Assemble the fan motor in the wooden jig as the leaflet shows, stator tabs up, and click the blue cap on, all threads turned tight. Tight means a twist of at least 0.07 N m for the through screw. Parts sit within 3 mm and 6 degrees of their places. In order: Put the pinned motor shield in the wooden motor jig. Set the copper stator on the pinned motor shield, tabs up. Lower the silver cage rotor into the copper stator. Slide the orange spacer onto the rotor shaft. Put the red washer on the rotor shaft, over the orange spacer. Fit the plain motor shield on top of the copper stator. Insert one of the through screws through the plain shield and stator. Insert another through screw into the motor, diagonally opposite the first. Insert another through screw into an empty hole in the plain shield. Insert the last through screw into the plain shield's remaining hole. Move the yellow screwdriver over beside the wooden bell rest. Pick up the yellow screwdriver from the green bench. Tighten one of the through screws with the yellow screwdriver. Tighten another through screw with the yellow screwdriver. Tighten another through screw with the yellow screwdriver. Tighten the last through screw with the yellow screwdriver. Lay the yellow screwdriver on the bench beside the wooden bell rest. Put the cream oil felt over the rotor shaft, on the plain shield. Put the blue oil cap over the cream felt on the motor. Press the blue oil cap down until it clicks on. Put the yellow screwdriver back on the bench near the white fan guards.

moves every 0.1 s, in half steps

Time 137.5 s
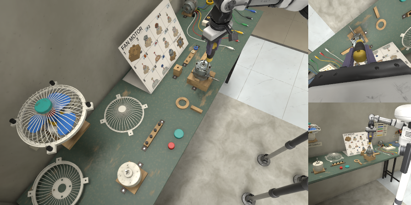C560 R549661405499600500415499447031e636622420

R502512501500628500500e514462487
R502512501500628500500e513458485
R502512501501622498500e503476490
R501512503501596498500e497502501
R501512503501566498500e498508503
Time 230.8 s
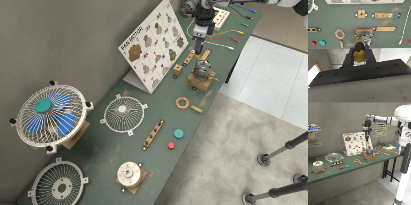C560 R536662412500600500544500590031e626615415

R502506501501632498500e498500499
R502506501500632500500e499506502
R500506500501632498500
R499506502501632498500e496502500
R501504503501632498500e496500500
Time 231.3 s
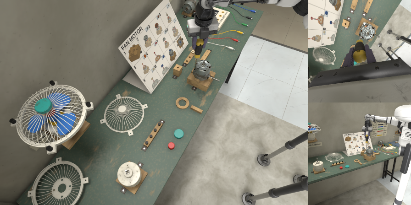C560 R536662412500600500600500500031e626614415

R501500503500630500500e499504502
R502496501500614500500e497504501
R502496501501532498500
R503496499501440498500
R502500501499384497500
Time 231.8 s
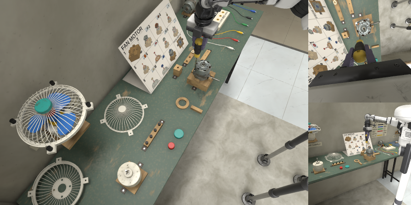C560 R536661412500600501588500453031e625617416

R500500500499372497500
R500500500499372497500
R502500501501372498500
R502500501501372498500
R502500501501370498500
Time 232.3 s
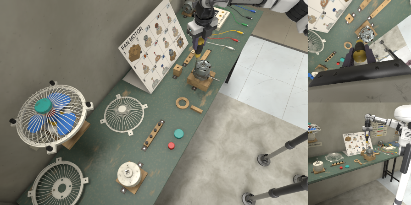C560 R536661412500600501582500558031e624623418

R500500500499370497500
R500500500499372497500e498496499
R500500500499372497500
R502500501500372500500
R500500500498370499500e502504501
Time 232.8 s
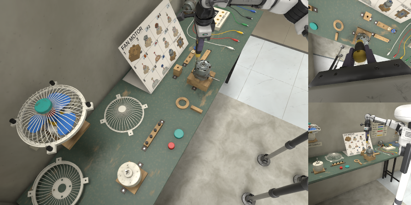C560 R536661412500600501484499599031e624625418

R499500502499370497500e502488497
R499498502501370498500
R500500500500372500500
R500500500498372499500e500500500
R499500502499370497500e499492497
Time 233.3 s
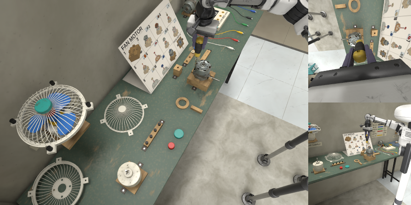C560 R536662412500600500404500530031e624625418

R497498501501370498500
R498500499500370500500e500500500
R498500499498372499500e501494498
R500500500499372497500
R501504498501372498500
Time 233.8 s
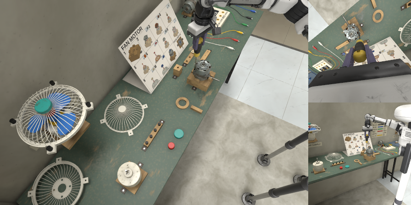C560 R536661412500600500431500427031e623624418

R501508498500378500500
R500506500500420500500
R500504500500466500500
hold
hold
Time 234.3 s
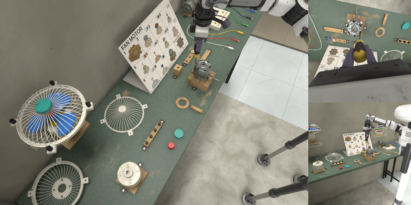C560 R536662412500600501483501402031e623627419

hold
R499504502500550500500
R499506502500600500500
R501506503500628500500
R501506503499632502500
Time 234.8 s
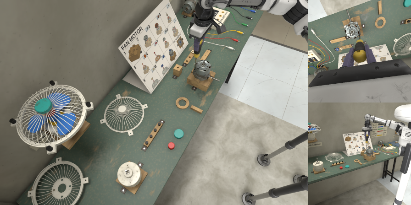C560 R536662412500600500436500424031e623625418

R501506503499632502500
R500506500500632500500
R500506500502632501500
R502506501502632501500e508468491
R502506501500632500500
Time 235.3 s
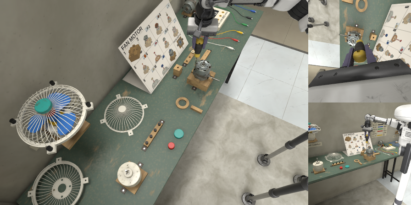C560 R536662412500600500403500524031e625619417

R501506503500626500500
R502506501500598500500
R502506501501568498500
R502506501501550498500
R501506503501546498500e498510503
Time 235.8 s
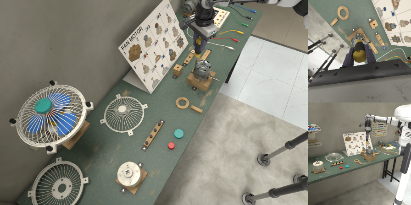C560 R536662412500600500446500584031e626614415

R501506503501546498500
R501506503501550498500
R502506501501578498500e501494498
R502506501503608499500e501506503
R502506501501628498500
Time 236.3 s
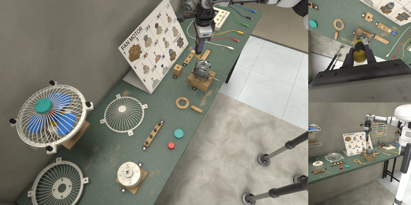C560 R536662412500600500501500600031e626615415

R502506501500626500500e498500499
R502506501501600498500e499508502
R502506501501568498500
R502506501501550498500
R502506501501546498500
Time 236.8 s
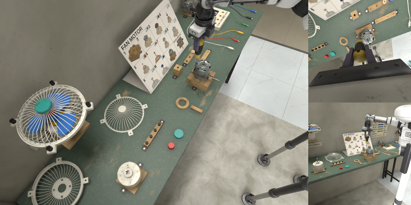C560 R536662412499600500569500572031e626615415

R502506501501546498500
R501506503499550497500
R501506503501578498500e495510504
R502506501501608498500
R500506500501626498500e495512504
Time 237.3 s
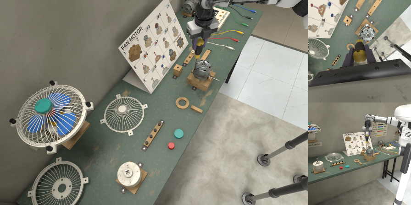C560 R536662412499600500597500522031e626615415

R502506501500626500500e499506502
R501504503498600499500
R501502503498568499500
R500502500499550497500
R500500500501546498500e497498498
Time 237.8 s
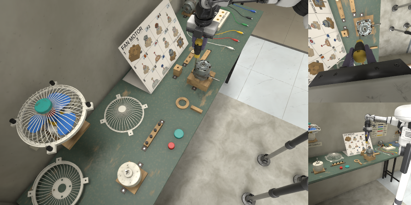C560 R536662412499600500586500449031e626614415

R502498501501544498500e495514504
R502496501500532500500
R502496501499478497500
R503496499499416497500
R501500498499380497500
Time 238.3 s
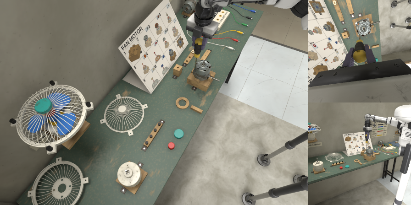C560 R536661412500600500588500453031e625617416

R500500500501372498500
R500500500501372498500
R503500499499370497500
R502500501499370497500
R502500501499370497500
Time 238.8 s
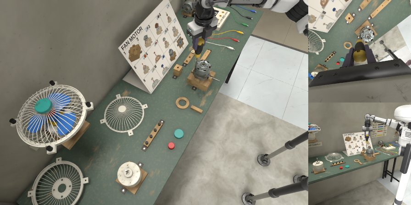C560 R536661412500600500581500558031e624623418

R502500501499372497500
R502500501501372498500e502500501
R502500501501372498500e503492499
R501500503499370497500
R499500502499370497500e498502499
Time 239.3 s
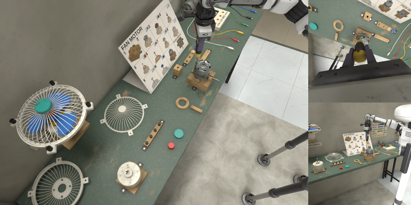C560 R536661412500600501484499599031e624625418

R499500502499370497500e502490497
R500500500501372498500
R500500500500372500500
R498502499498370499500e500500500
R497500501498370499500
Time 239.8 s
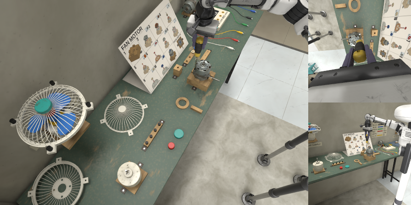C560 R536662412500600500404500529031e624625418

R499498502501372498500
R498500499501372498500e498500499
R498502499501370498500e504490498
R500500500500370500500
R500502500500372500500
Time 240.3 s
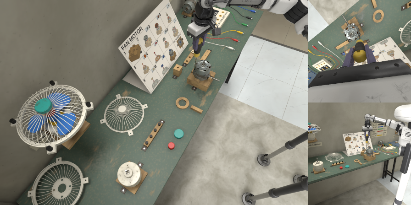C560 R536662412500600500432500427031e623625418

R500508500499380497500
R498508499501420498500
R500506500500466500500
R500506500500494500500
hold
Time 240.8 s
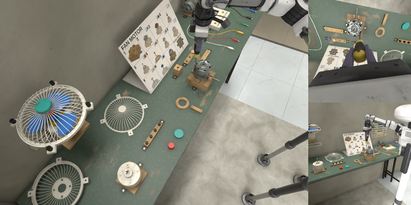C560 R536662412500600500483500401031e623628419

hold
R499506502500550500500
R501508503500600500500
R501508503499630502500
R502506501501632503500
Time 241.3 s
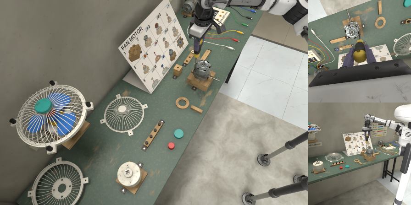C560 R536662412500600500435500424031e623625418

R502506501502632501500
R500506500502630501500
R501506503500630500500e505470491
R501506503500632500500
R501506503502632501500
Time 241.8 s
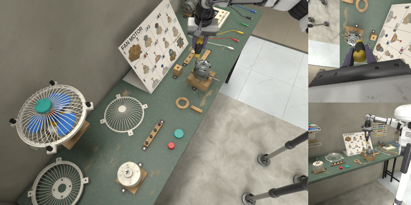C560 R536662412500600500403500524031e625619417

R502506501502632501500
R502506501502632501500e506482494
R502506501500632500500e501496498
R502506501501632498500
R502506501501632498500e497502501
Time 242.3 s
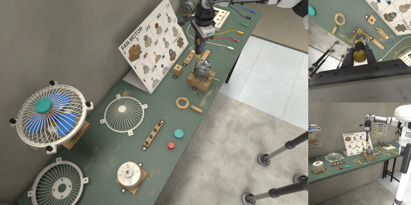C560 R536662412499600500479500598031e626615415

R502506501501632498500
R502506501501632498500e496506502
R502506501501632498500e497504501
R500506500501632498500
R500506500501632498500e494502499
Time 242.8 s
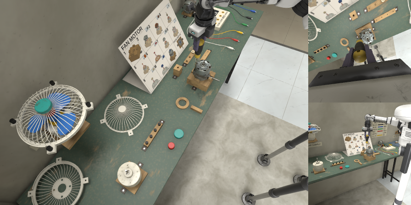C560 R536662412499600500578500562031e626615415

R500506500501632498500
R502506501500632500500e497504501
R502506501500632500500e499504502
R501502503500630500500
R499498502498614499500e496502500
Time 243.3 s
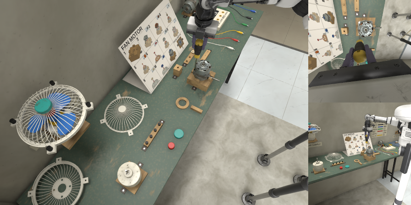C560 R536662412499600500590501457031e626615415

R500496500501534498500e494518506
R501496498501440498500
R503498499499384497500
R502500501499372497500e497518505
R502500501499372497500
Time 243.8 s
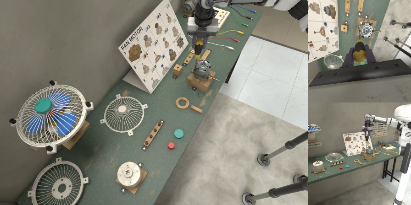C560 R536662412500600500600500495031e625620417

R502500501499372497500
R502500501499370497500
R502500501501370498500
R502500501501370498500
R502500501501372498500e500498500
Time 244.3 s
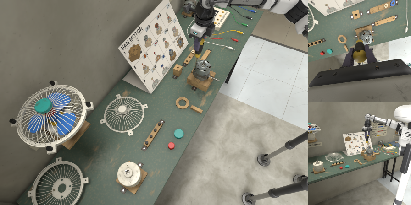C560 R536662412500600501548500588031e624625418

R500500500499372497500
R499500502499372497500
R499500502499370497500e497504501
R499500502501370498500e504488498
R500500500500372500500
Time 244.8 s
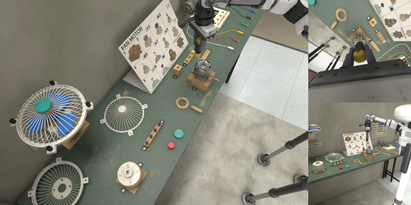C560 R536662412500600500443500582031e624624418

R500500500500372500500
R499500502498370499500e501496498
R499500502501370498500
R500498500501372498500
R498500499501372498500e498498499
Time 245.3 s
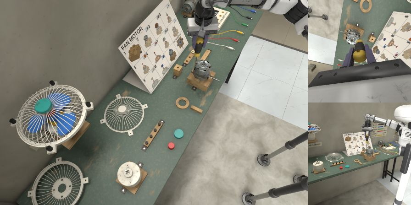C560 R536662412500600501401500485031e623625418

R498502499499370497500e499490497
R500500500500370500500
R501504498500370500500
R500506500500380500500
R498506499501420498500
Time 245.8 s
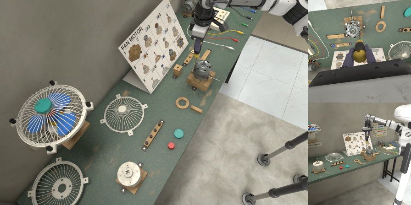C560 R536662412500600500468500405031e623627419

hold
hold
hold
R499506502500550500500
R501506503499600502500
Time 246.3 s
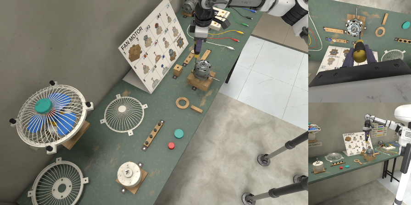C560 R536662412500600501473501404031e623627419

R501506503499628502500
R501506503499630502500
R499506502500632500500
R500506500502632501500
R500506500502632501500
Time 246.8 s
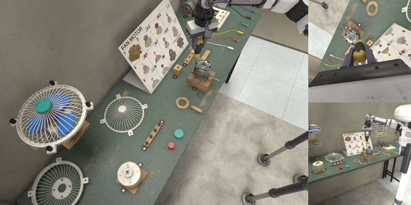C560 R536662412500600500402500480031e624622418

R502506501502630501500e509468492
R501506503500630500500
R501506503502626501500
R502506501502600501500
R502506501503568499500
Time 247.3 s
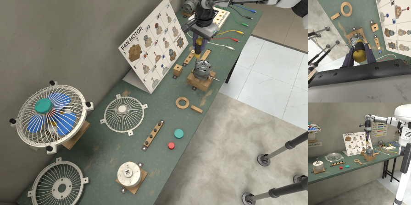C560 R536662412499600500433500574031e626615416

R501506503501550498500
R501506503501546498500e496512502
R501506503501546498500
R502506501501550498500
R502506501501578498500
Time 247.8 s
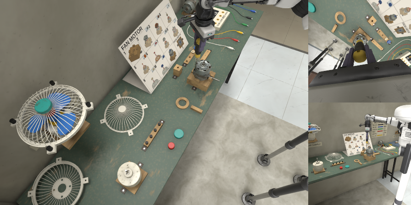C560 R536662412500600500467500594031e626616415

R502506501503608499500e499502502
R502506501500626500500
R502506501500630500500e500510504
R502506501500632500500e497504501
R500506500501626498500
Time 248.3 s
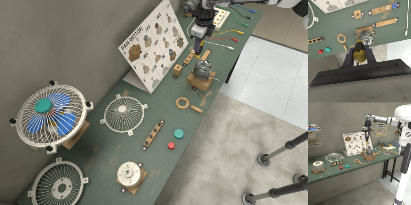C560 R536662412499600500562500578031e626616416

R500500500500490500500e500500500
hold
hold
hold
hold
